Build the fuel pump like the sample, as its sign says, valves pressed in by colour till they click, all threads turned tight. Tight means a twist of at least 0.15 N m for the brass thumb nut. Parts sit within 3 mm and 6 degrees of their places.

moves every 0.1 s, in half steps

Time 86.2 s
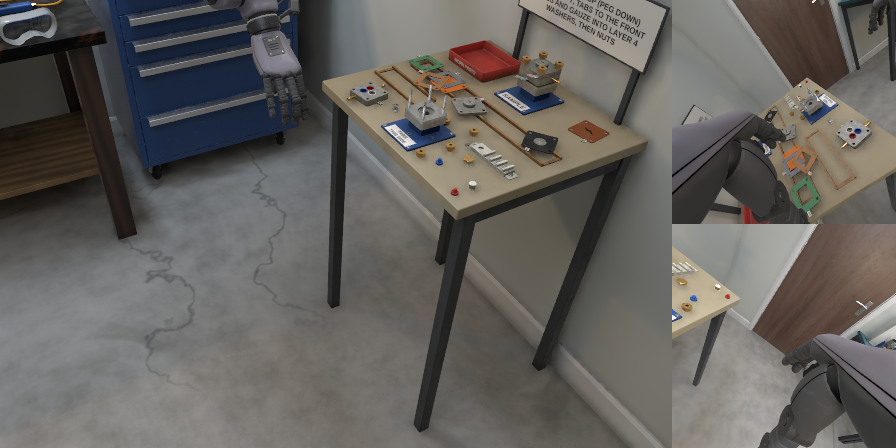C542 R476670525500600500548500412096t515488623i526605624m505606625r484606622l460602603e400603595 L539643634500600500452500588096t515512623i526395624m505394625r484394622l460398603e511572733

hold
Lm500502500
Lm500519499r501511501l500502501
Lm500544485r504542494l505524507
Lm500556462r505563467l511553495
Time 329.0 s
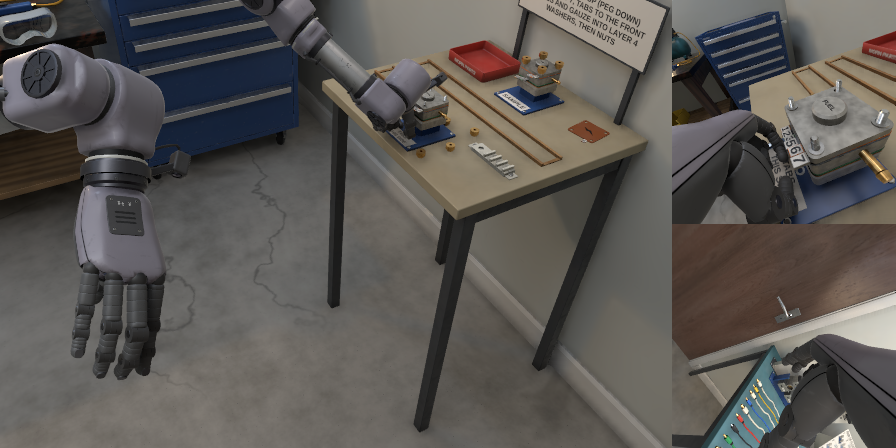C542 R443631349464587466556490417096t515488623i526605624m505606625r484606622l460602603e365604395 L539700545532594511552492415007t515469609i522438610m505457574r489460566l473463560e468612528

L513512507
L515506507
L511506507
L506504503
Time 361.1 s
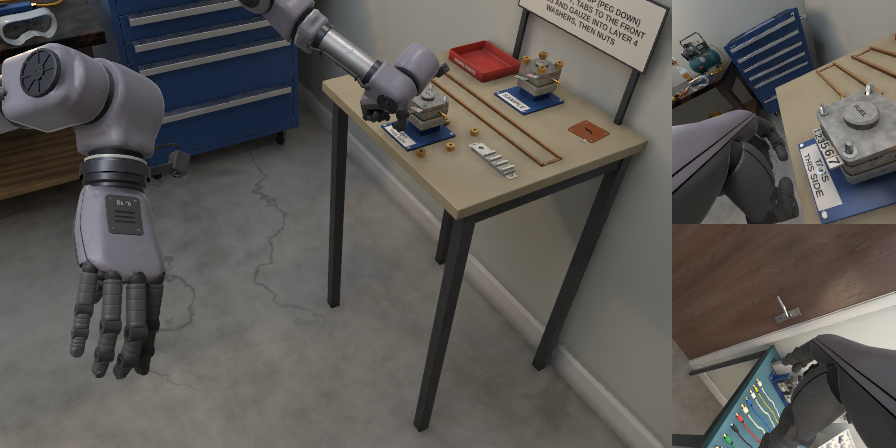C542 R443631349464587466556490417096t515488623i526605624m505606625r484606622l460602603e365603395 L530692540516598509561497421010t515471608i522436610m505457574r489460566l473462559e466612530

L513512511
L526524520
L534534525
L530536524
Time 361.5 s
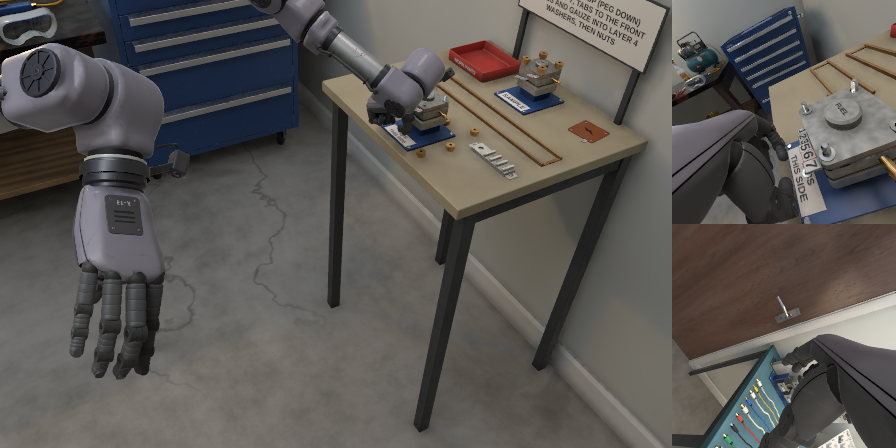C542 R443631349464587466556490417096t515488623i526605624m505606625r484606622l460602603e365603395 L535697544515598509561497421010t515471608i522436610m505457574r489460566l473462559e473611528

L519530514
L506524505
L502516502
L500508500
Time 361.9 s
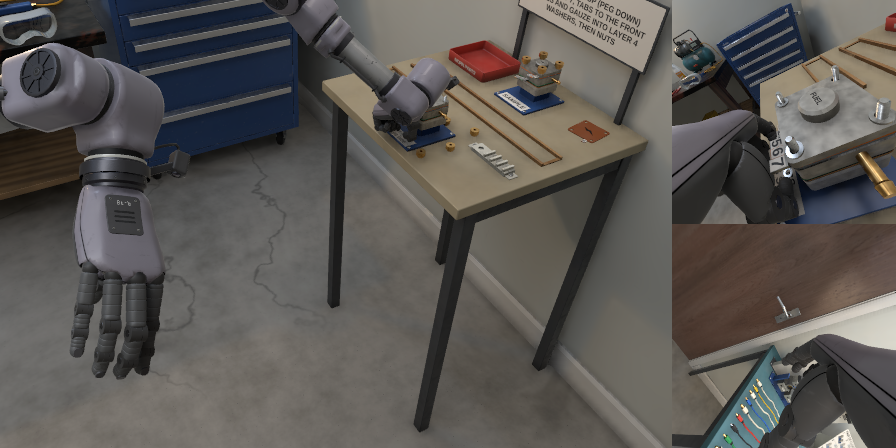C542 R443631349464587466556490417096t515488623i526605624m505606625r484606622l460602603e365603395 L538702546515598509561497421010t515471608i522436610m505457574r489460566l473462559e478610525

hold
hold
Lt500499500i500502500
Lt500495500i499506500
hold
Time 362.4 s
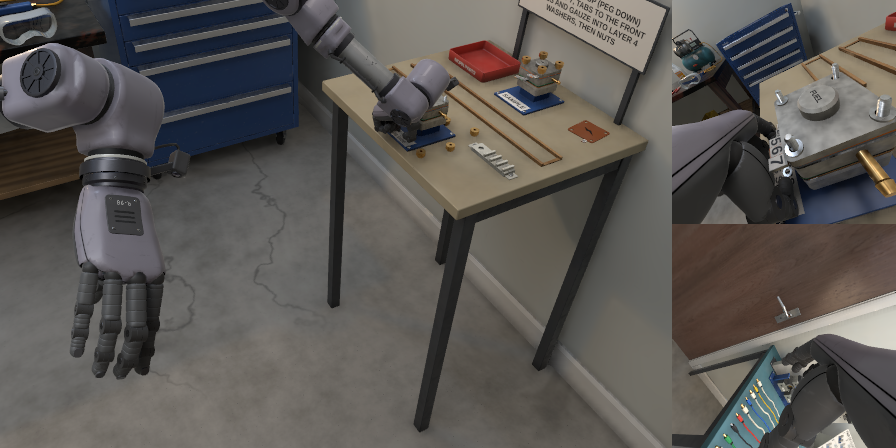C542 R443631349464587466556490417096t515488623i526605624m505606625r484606622l460602603e365603395 L538703546516598509561497421009t515470608i522437610m505457574r489460566l473462559e478610525

Li499506499
Lt500498500i499506499
Lt500498500i499505500
Lt500497500i499505500
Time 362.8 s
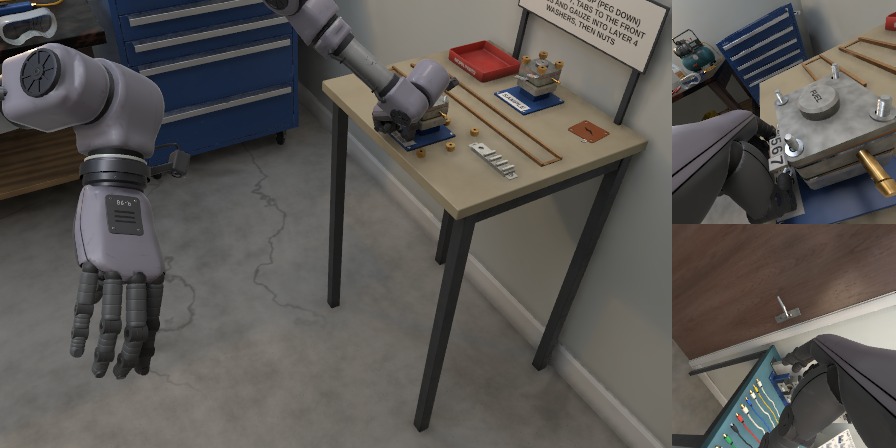C542 R443631349464587466556490417096t515488623i526605624m505606625r484606622l460602603e365603395 L538703546516598509561497421000t515466609i522445610m505457574r489460566l473462559e478610525

Lt500500499i500501499
L500502500t501498498i500503497m500500498r500500499l500500499
Lt501496497i500504496m500500497r500500497l500500497
Lm500500497
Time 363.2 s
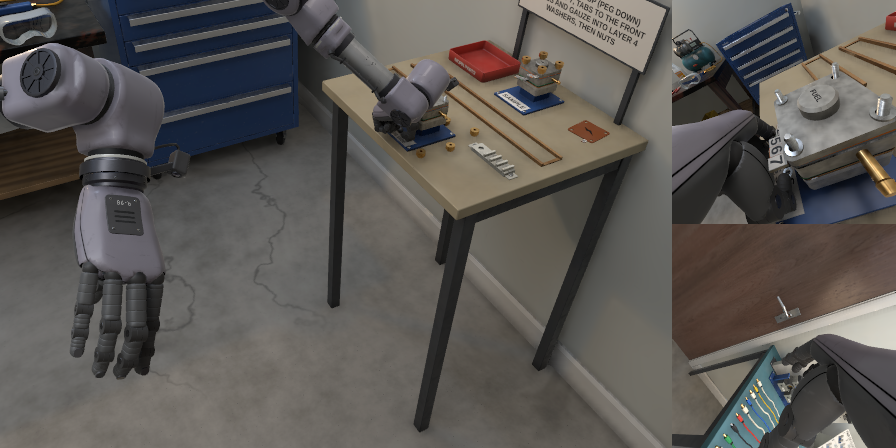C542 R443631349464587466556490417096t515488623i526605624m505606625r484606622l460602603e365603395 L538703546516598509561497421000t515466608i522446609m505457573r489460565l473462558e478610525

Lt501494498i500505498m500500497r500500497
Lm500500497r500500497l500500498
Lm500500497l500500498
Lt501495498m500500497r500500497l500500498
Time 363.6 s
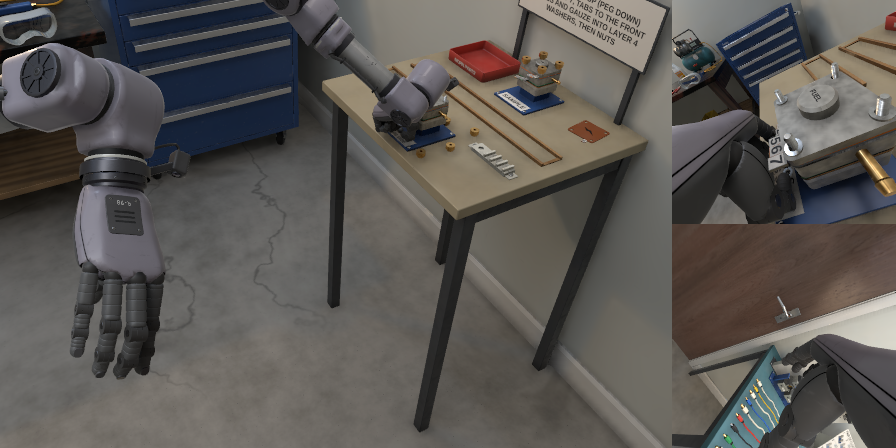C542 R443631349464587466556490417096t515488623i526605624m505606625r484606622l460602603e365603395 L538703546516598509561497421000t515466608i522446610m505457569r489460561l473462556e478610525

L500498500m500500497r500499497l500500498
L500492500
L498480500m500500497r500499497l500499498
L498460502
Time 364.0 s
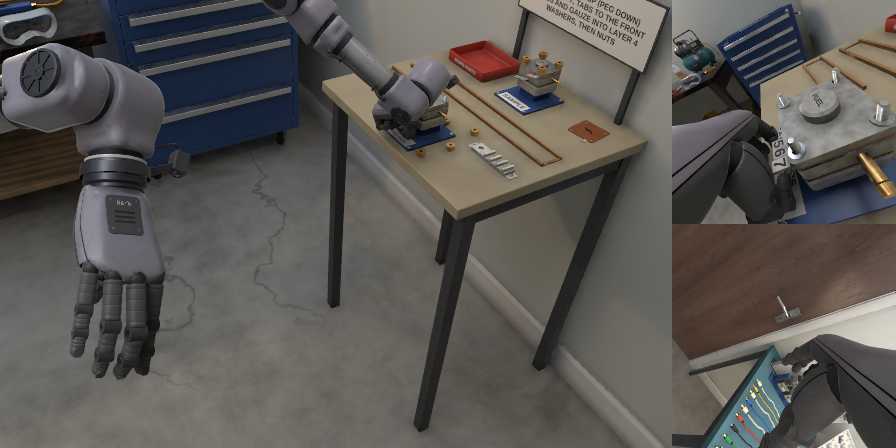C542 R443631349464587466556490417096t515488623i526605624m505606625r484606622l460602603e365603395 L537701546516598509561497421000t515466608i521446610m505457566r488459558l473462553e477610526

L500440500
L502418500m500499498r500499499l500499499
L504404502
L511406511
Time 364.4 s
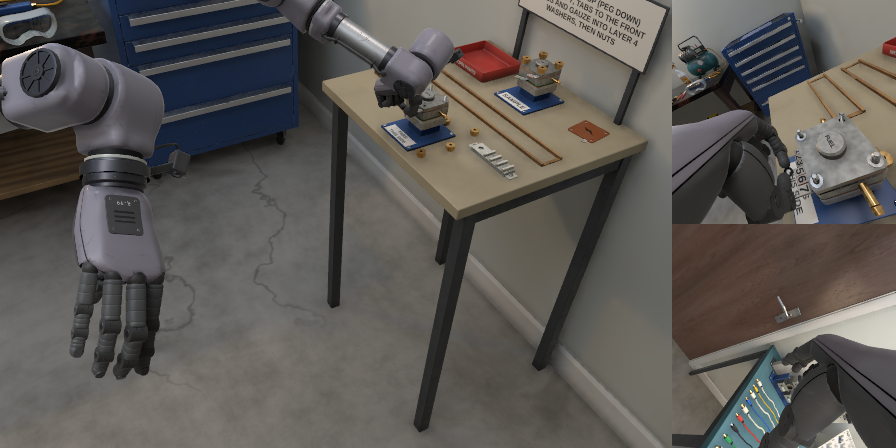C542 R443631349464587466556490417096t515488623i526605624m505606625r484606622l460602603e365603394 L538688546516598509561497421000t515466608i521446610m505456563r488458556l473461552e471610536

L522418524i499506496r500499500l500499499
L542444543
L559470557
L561494563
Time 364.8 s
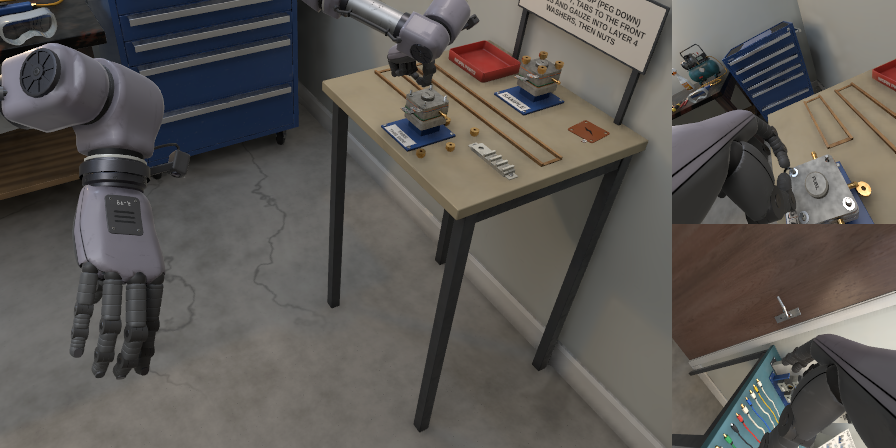C542 R443631349464587466556490417096t515488623i526605624m505606625r484606622l460602603e365603394 L545673554516598509561497421000t515466608i521446610m505456563r488457556l472460551e476606545

L555508558
L533520535
L515522513
L502518502
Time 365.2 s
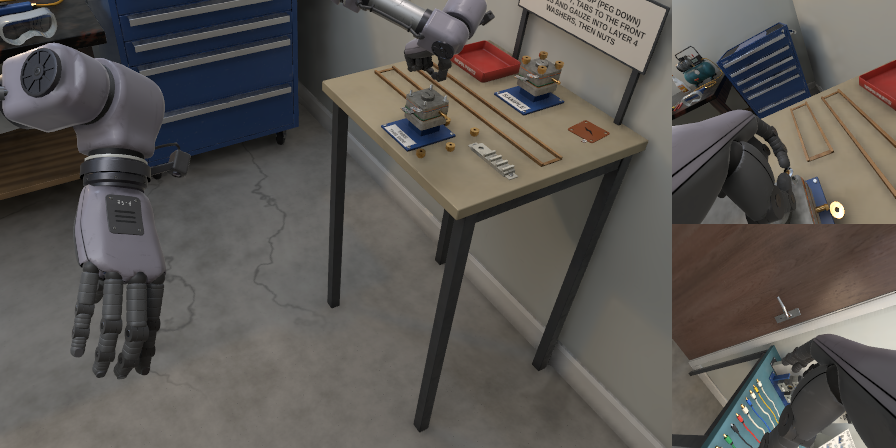C542 R443631349464587466556490417096t515488623i526605624m505606625r484606622l460602603e365603395 L553676562515598509561497421000t515466608i521446610m505456563r488457556l472460551e484603545

hold
hold
hold
L498506498
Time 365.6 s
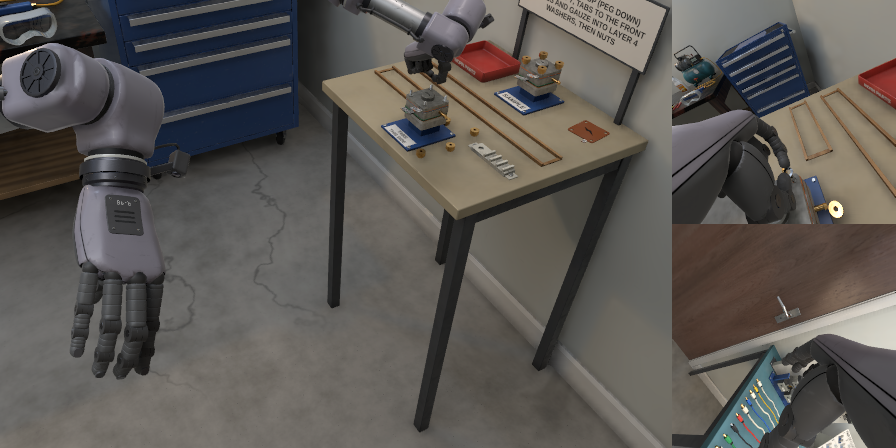C542 R443631349464587466556490417096t515488623i526605624m505606625r484606622l460602603e365603395 L553677562516598509561497421000t515466608i521446610m505456563r488457556l472460551e484603544

L498510500
L500514500
L500512500
L500508500500500502500
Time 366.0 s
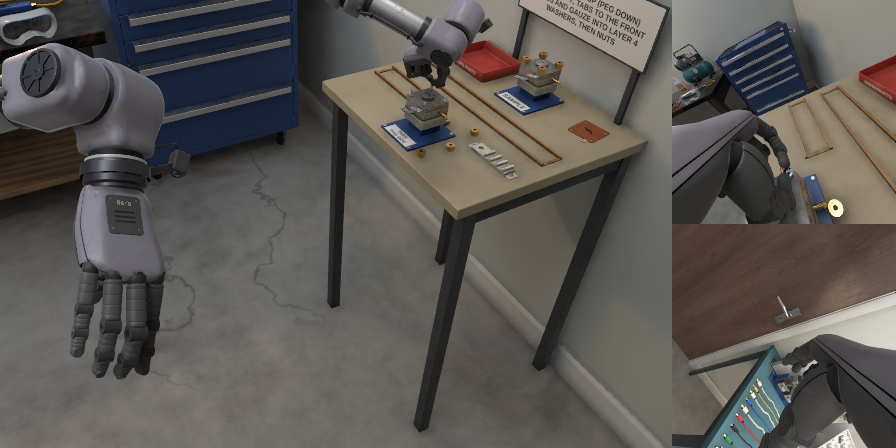C542 R443631349464587466556490417096t515488623i526605624m505606625r484606622l460602603e365603395 L553679562516598509561497421000t515466608i521446610m505456563r488457556l472460551e484604543

L500504500
L502504500
hold
L500502502
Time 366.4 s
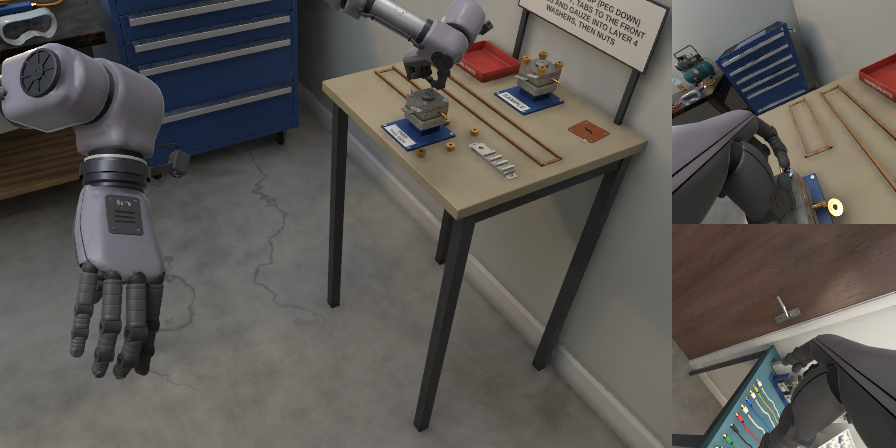C542 R443631349464587466556490417096t515488623i526605624m505606625r484606622l460602603e365603395 L553680562515599509561498421000t515466608i521446610m505456563r488457556l472460551e485604542

L498502502
hold
L498502498
hold
